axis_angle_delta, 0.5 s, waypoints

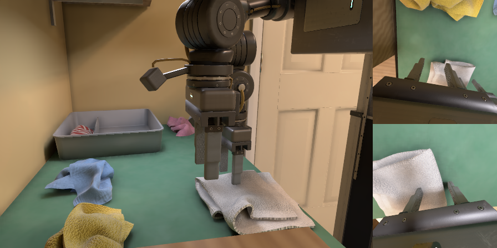R 417 96 34, 0 0 -100, 11 -99 0, 63. L 522 287 141, 1 0 -100, 2 -100 0, 51. Base. Camera 617 674 301, -16 -96 -24, -99 16 0

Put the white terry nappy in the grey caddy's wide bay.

right position: 0.0 0.0 -0.4; rotation: 0.28 -0.20 -0.94 0.1
left position: 0.0 0.0 0.0; rotation: 0.69 -0.62 0.38 0.1
base: 0.0 0.0 0.0
